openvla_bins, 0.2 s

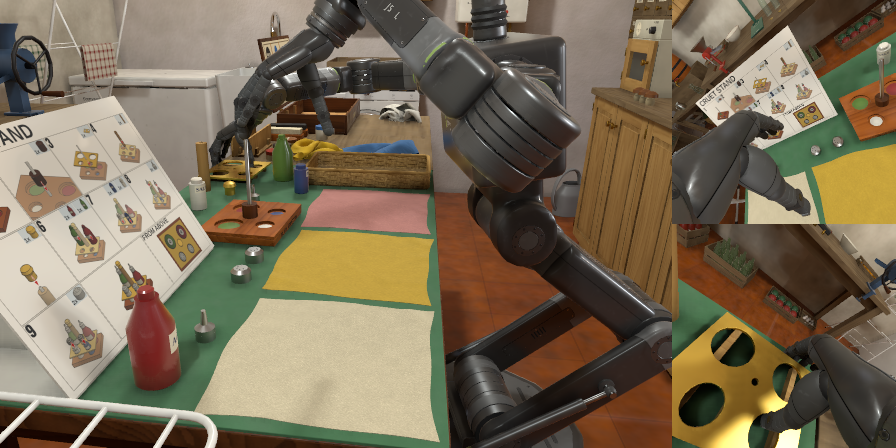R -273 -156 1433, 0 93 36, -98 -7 20, 84, tips 15 -2 124, 21 100 126, 4 95 125, -12 96 121, -28 94 107. L -70 -138 772, 0 93 36, 100 -1 2, 96, tips 15 12 123, 21 -106 124, 4 -106 125, -13 -107 122, -28 -104 102. Base. Camera 385, 0 -93 -36

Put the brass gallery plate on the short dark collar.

128 128 128 128 128 128 175 129 140 127 128 121 129 128 122 128 128 125 129 128 128 128 128 128 128 128 128 128 255 128 128 128 128 128 128 128 128 128 128 128 128 128 128 128 128 128 128
